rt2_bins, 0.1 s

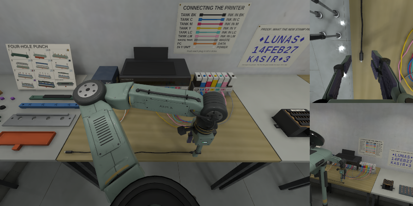R 481 -165 63, 0 0 -100, 100 0 0, 50. Base. Head 0 45. Camera 237 0 570, 71 0 -71, 0 -100 0

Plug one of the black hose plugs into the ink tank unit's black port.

0 128 128 124 128 128 128 219 128 128 128 128 128
